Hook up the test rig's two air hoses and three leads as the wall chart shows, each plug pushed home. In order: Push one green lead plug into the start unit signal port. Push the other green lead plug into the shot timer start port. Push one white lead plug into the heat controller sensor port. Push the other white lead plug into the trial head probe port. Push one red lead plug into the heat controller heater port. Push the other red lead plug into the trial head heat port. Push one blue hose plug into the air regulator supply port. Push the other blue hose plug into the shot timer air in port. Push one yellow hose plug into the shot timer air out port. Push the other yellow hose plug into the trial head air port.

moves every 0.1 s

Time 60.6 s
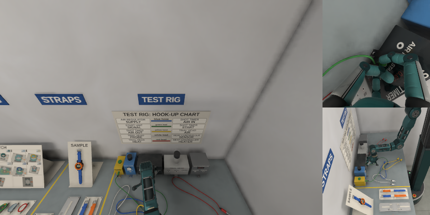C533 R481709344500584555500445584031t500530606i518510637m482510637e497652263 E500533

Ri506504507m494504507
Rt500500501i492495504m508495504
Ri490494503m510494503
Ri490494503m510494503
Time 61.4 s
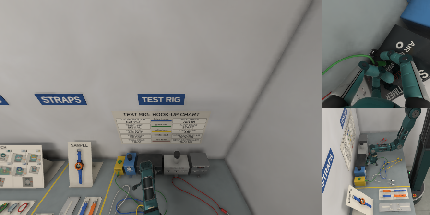C533 R481709344500584555500445584031t500530607i518511650m482510649e496652263 E500533

Ri503502502m497502502
R500499499m496502503
R500492495503500500500i502501502m495503503
R500485489507500500500i502501502m495503503
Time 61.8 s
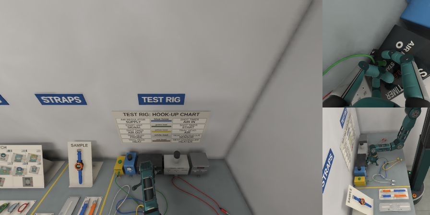C533 R481708343500583556500444583036t500530607i521512651m478513652e497653262 E500533

R500481480511500500500i501500500m498501501
R499480473513500500500i499499500m502499500
R499482472512500500500m504498499
R499486477510500500500
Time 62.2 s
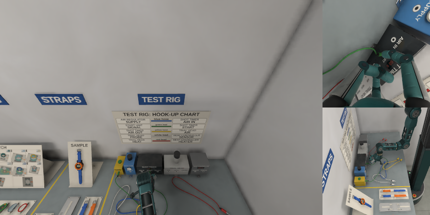C533 R481700334500573568500432573037t500530607i521512652m477513653e500656246 E500533

R500492487
R500497496502500500500
hold
hold
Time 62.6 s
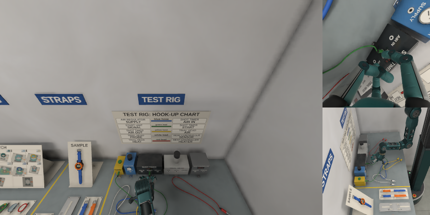C533 R481697331500570572500428570035t500530607i521512652m479512652e502656240 E500533

hold
hold
R495498497501495500500t500477520i499499485m501500485
R491496493502489500500t500450531
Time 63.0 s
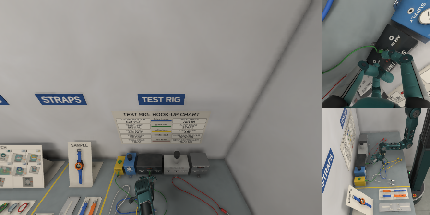C533 R480697331498569572498428569031t500526611i519511649m480511650e502656240 E500533

R488494489502484499500t500453525i500500487m500500487
R486493488503482499500t500472511
R485493488503481499500t500488502
R485494487502480499500
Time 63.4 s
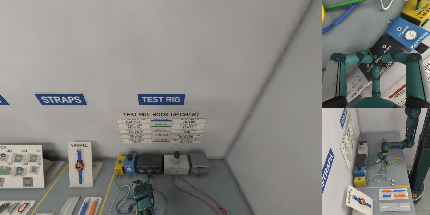C533 R475695327484567572483426565025t500481636i519511636m481511637e504656235 E500533

R484494488502480498500
R484496488502480498500
R485497489502481498500
R485497488502481498500
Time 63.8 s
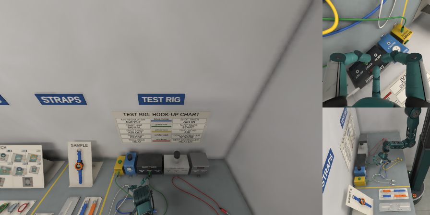C533 R467693321464566566462425554028t500477637i519511636m481511637e505656232 E500533

R485497488502480498500
R485498488502480498500
R485499489502481498500
R485500489501481498500
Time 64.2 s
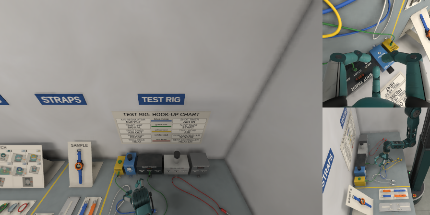C533 R461692316450565557449425541028t500477637i519511636m481511637e506656231 E500533

R485500489501480498500
R485500489502480498500
R485501489502481498500
R485501489502481498500
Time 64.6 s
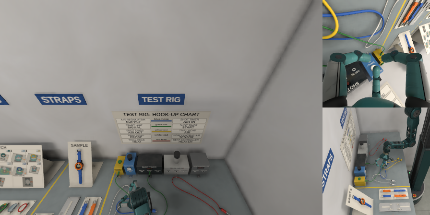C533 R454692311437566541436426521028t500477637i519511636m481511637e506656232 E500533

R485501490502480498500
R485501490502480497500
R485501490502481497500
R486501490502481498500
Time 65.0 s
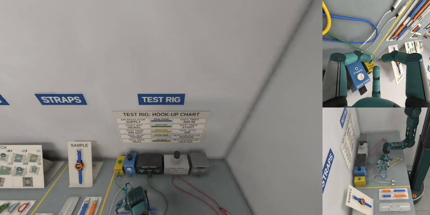C533 R448692306430567525430428500028t500477637i519511636m481511637e505656235 E500533

R486502490501481498500
R486502490501480498500
R486501491502480498500
R486502491502480498500
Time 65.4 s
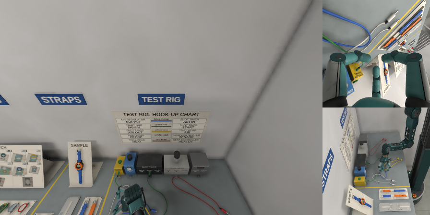C533 R442693301428569506431430479028t500477637i519511636m480511637e503656238 E500533

R486502491502481498500
R486503491502481497500
R486503490502481497500
R486503491501481498500
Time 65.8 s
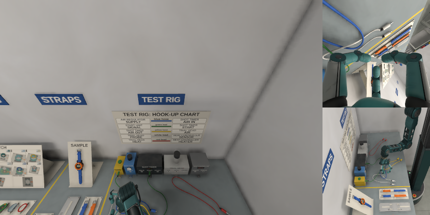C533 R436694297431572489437434459028t500477637i519511636m480511637e500656243 E500533

R486504491501480498500
R486504492501480497500
R486504492501481497500
R487504491500481497500
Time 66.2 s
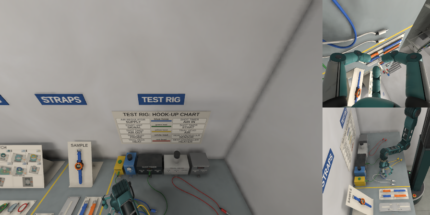C533 R431696293440575471449437442028t500477637i519511636m480511637e496655248 E500533

R487505491500481497500
R486506492499481497500
R486506492499481497500
R487506492499481497500
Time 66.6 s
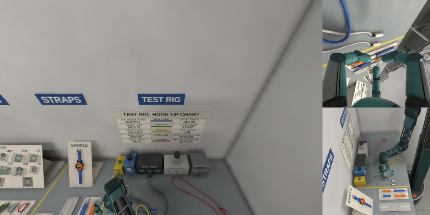C533 R426698289451576458462438432028t500477637i519511636m480511637e489654254 E500533

R487507492498481496500
R487507492497481495500
R487507492496482494500
R487507493495483494500
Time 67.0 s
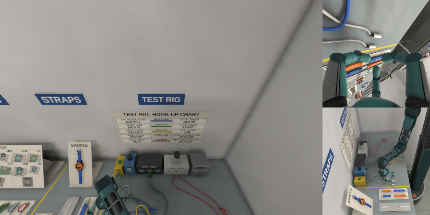C533 R421702285472577442479437425028t500477637i519511636m480511637e481651260 E500533

R490506494495486494500
R492504495495489495500
hold
R499501499499498499500
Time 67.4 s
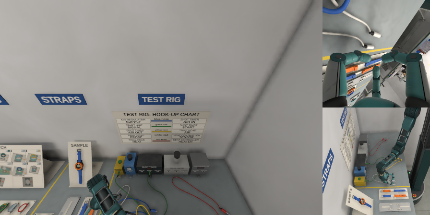C533 R418703283487574434486433427028t500477637i519511636m480511637e473646265 E500533

hold
hold
Rt500502506
Rt500511510
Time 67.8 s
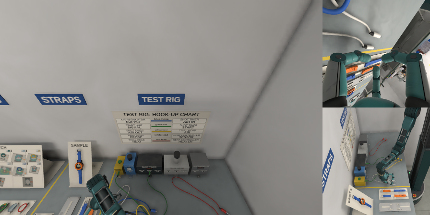C533 R418704283488574434487433427028t500477638i519511636m480511637e472646265 E500533

Rt500519502
Rt500527487
Rt500529479
Rt500526477
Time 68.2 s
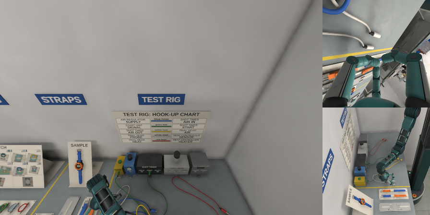C533 R418704283488574434486433427017t500506632i519511636m480511637e473646265 E500533

Rt500522477
Rt500516482
hold
hold
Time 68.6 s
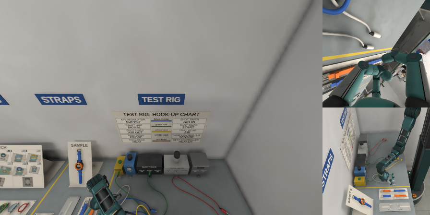C533 R418704283488574434486433427032t500529608i519511636m480511637e473646265 E500533

R501503500503505498500t500501498
R502506500507510497500
R503508500509513496500
R503508500510514495500
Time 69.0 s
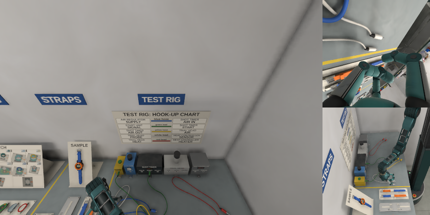C533 R419706283483580442476439424033t500530606i519511636m480511637e475648261 E500533

R502508499510514495500
R502509499510514495500
R502509499510514496500
R503509500510514495500
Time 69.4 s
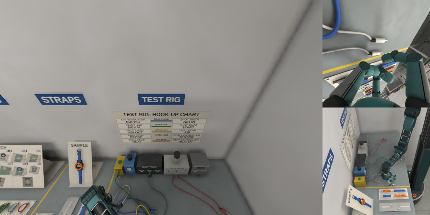C533 R419710283479588458457453423033t500530606i519511636m480511637e478651256 E500533

R503509500510514495500
R502511499509513496500
R502515499506509497500
R501517499503505498500
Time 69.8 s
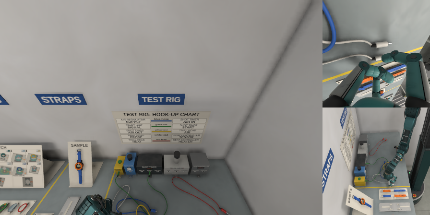C533 R420714284478594473441465427033t500530606i519511636m480511637e479652253 E500533

R500512500
R500505500
hold
hold
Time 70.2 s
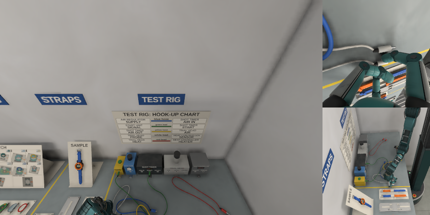C533 R420718283478594474440466428033t500530606i519511636m480511637e479652253 E500533

Ri490494503m510494503
hold
Ri485491492m515491492
Ri483490485m517490485
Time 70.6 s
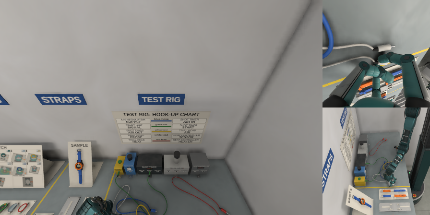C533 R420717284478594474440466428021t500530606i512507638m488507638e479652253 E500533

Ri486492486m514492487
Ri486493488
Rm513493490
Ri486493488
